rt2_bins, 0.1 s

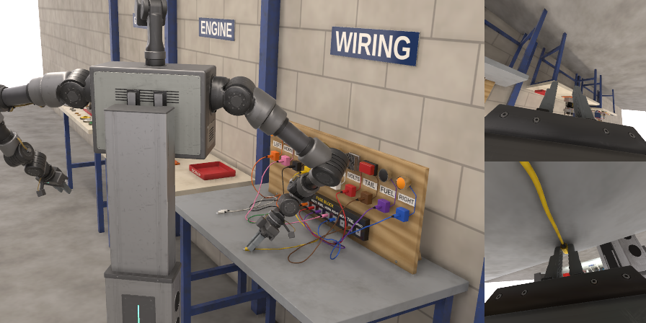R 244 -295 18, -18 62 -76, -96 -28 0, 12. L 383 487 137, 69 -18 -71, 26 97 0, 30. Base. Camera -1596 -484 865, 95 12 -27, 13 -99 3

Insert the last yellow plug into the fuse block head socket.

0 128 128 129 128 128 128 255 128 128 128 128 128 128 186 128 128 128
